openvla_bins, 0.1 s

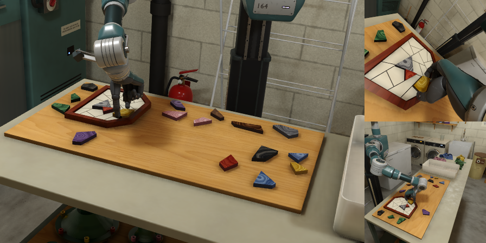R -168 -37 1470, -4 91 41, 30 -38 87, 34, tips 15 13 124, 15 80 125, 6 44 74, -10 40 66, -22 40 58. Base. Camera 656, 7 -90 -43

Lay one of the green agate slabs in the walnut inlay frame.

128 127 127 128 128 128 89 128 128 128 128 128 128 128 128 128 128 128 128 128 128 128 128 128 128
